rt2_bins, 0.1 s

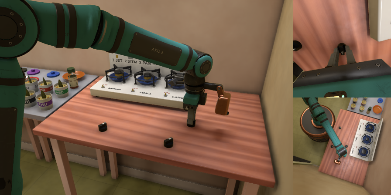R 708 -231 27, 0 0 -100, 96 27 0, 22. Camera 45 -569 522, 67 56 -48, 63 -77 -2

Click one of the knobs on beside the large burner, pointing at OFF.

0 128 128 128 128 128 128 203
